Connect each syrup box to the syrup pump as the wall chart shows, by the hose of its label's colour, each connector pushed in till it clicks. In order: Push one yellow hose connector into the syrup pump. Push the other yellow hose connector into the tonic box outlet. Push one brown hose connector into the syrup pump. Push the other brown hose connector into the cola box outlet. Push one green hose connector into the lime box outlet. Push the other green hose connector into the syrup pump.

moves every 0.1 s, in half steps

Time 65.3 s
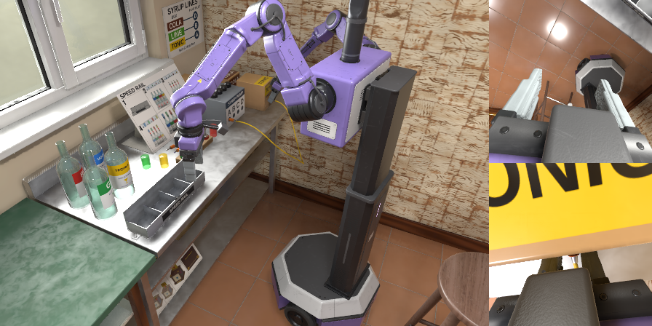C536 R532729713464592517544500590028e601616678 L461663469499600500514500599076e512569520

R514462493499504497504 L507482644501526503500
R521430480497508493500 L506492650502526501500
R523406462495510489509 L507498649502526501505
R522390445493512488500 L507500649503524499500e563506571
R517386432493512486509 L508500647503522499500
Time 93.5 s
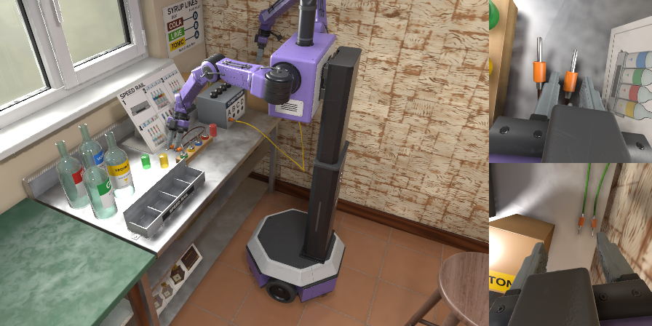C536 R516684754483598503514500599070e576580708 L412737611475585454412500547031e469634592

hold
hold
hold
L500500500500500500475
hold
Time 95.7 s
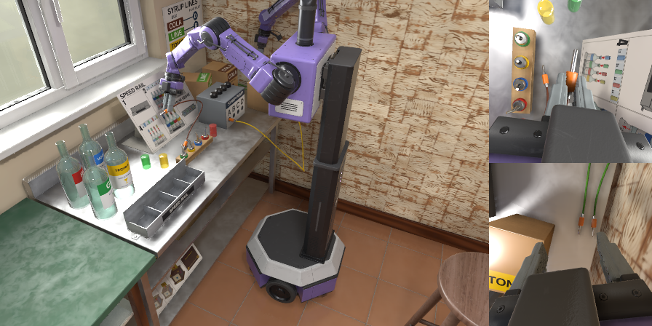C536 R516684753483598503514500599070e576580708 L411689614479592467414499552014e472598580

L504382512501504498500
L504384512
L506388513501504498500e521462483
L505400511e517470485
L503414509e515478488
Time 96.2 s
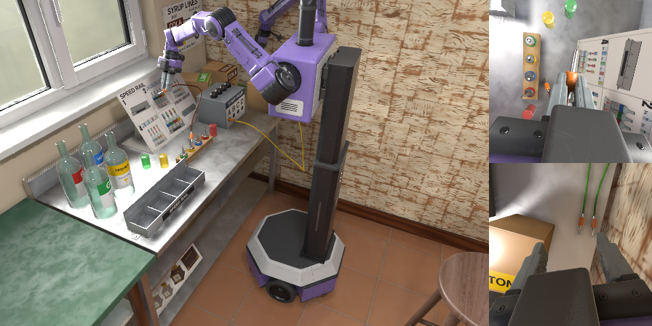C536 R516684754483598503514500599070e576580708 L412667617479592468416499554014e477588576

L503436507e512484493
L502456504e508490498
L501474503e504494498
hold
L500496500500502500500
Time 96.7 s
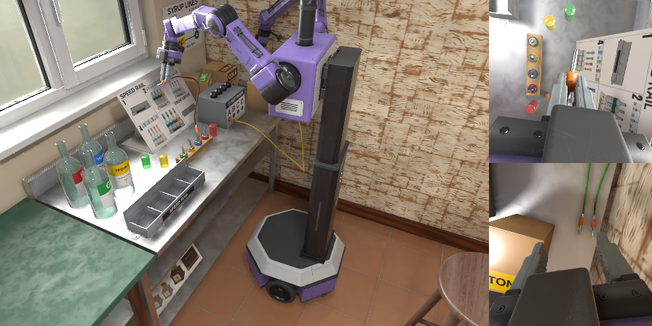C536 R516684754483598503514500599070e576580708 L412659618479592468416500554014e478586575

hold
hold
L500500500500500500500
hold
hold
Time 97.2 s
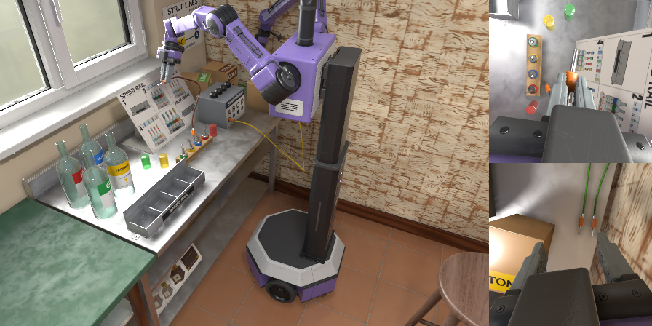C536 R516684754483598503514500599070e576580708 L412659618479592468416500554014e478586575

hold
hold
hold
hold
hold
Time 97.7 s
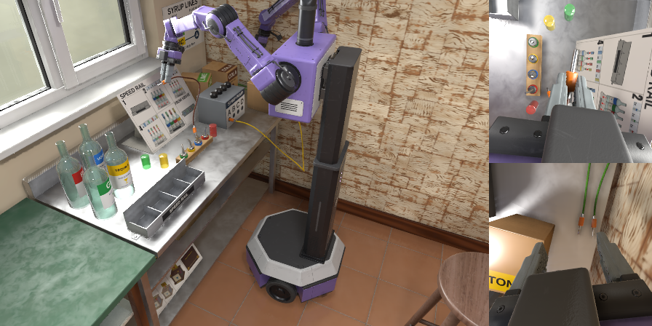C536 R516684754483598503514500599070e576580708 L412659618479592468416500554014e478586575

hold
hold
hold
hold
hold
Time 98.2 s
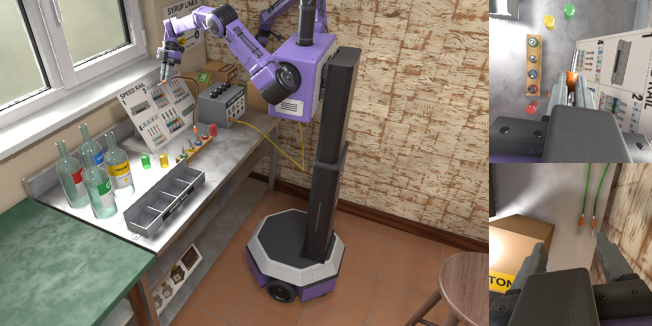C536 R516684754483598503514500599070e576580708 L412659618479592468416500554014e478586575

hold
hold
hold
hold
hold
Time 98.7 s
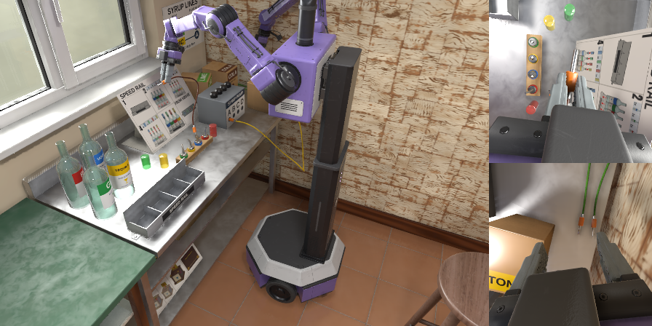C536 R516684754483598503514500599070e576580708 L412659618479592468416500554014e478586575

hold
hold
hold
Le482508481
Le464518464
Le452526453
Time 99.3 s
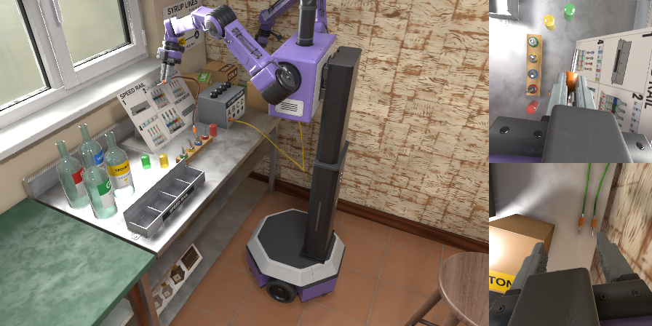C536 R516684754483598503514500599070e576580708 L412659618479592467416500554014e476587573

Le450532452
Le451538455
L500494500e458536462
L500476500e476520475
L501450498500502500500e496498485
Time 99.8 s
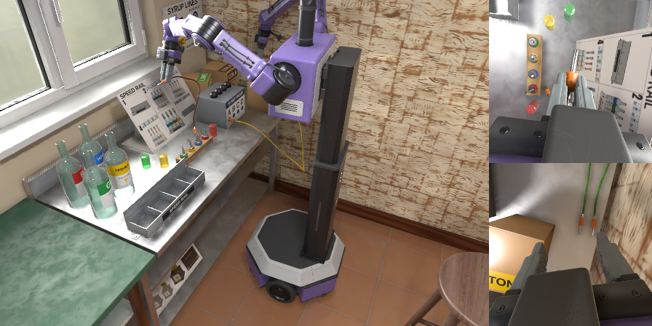C536 R516684754483598503514500599070e577580708 L412658618479592468416500554014e467593565

L504412498500504500500e513478492
L507382497500506500500e524466497
L509362497500508500500e531462501
L514356497500510500500e536460504
L524356499500512500500e538458504
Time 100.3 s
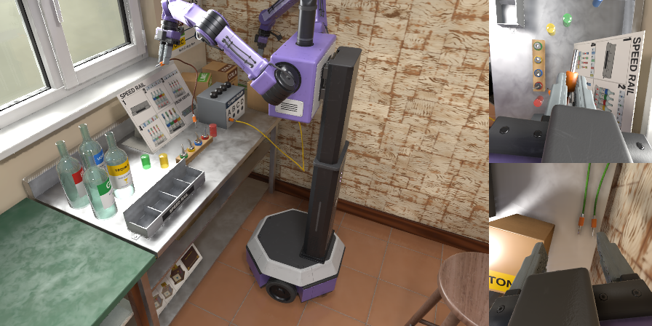C536 R516684753483598503514500599070e576580708 L413639617477592469418499557014e471587564

L539360499502516501500e543454497
L560370499501522503500e552444484
L583386498502528504500
L608412500502532504500
L626444502505536503500e554446430
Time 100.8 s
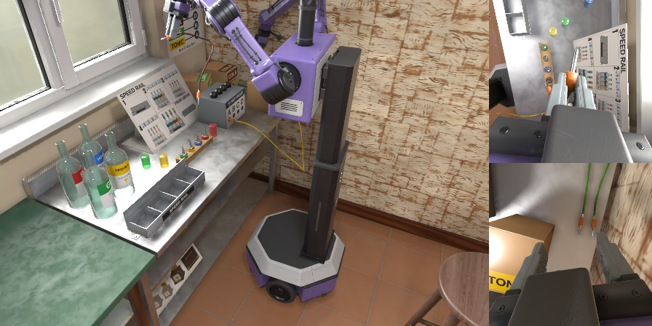C536 R516684754483598503514500599070e576580708 L426610617470592474429496570014e482576559

L636474512505542503500e546458427
L639494525508546503500e536470435
L638508546508550503500e525480454
L633514564509554504500e514490478
L624520585509556504500e503498502
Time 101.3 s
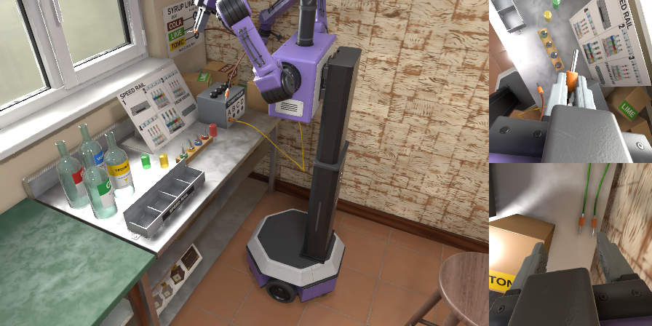C536 R516684753483598503514500599070e576580708 L453608624461591490456491589014e489569547

L614524603511558502500e494506523
L604528615512560501500e487512544
L595530624513560499500e482518555
L588530631513560499500e479524568
L582532634513558499500e478528577
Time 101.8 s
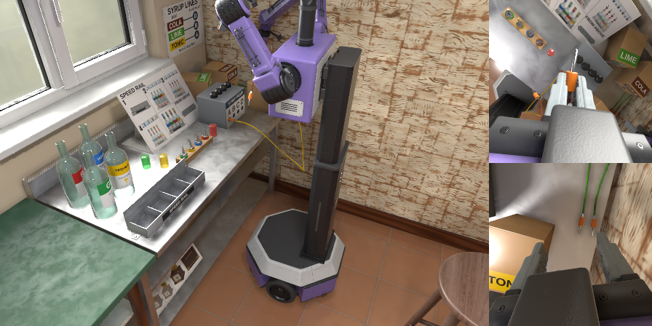C536 R516684753483598503514500599070e576580708 L474613646460591513495484599014e488571556

L579534637514558497500e479536582
L577536638514556497500e483542587
L571540639514554497500e487550592
L564544639514550497500e492556595
L554552639513546494500e497562599
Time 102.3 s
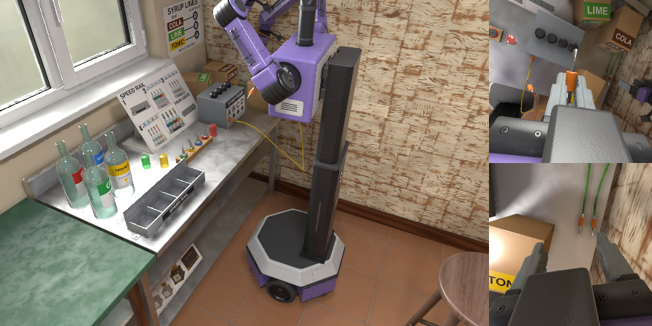C536 R516684754483598503514500599070e576580708 L489620674470589533531476592014e485580575

L543564634511540495500e502568598
L530584621511532495500e502572588
L521604603509524497500e499572574
L512622575507516497500e492568555
L507630550506512499500e488560540
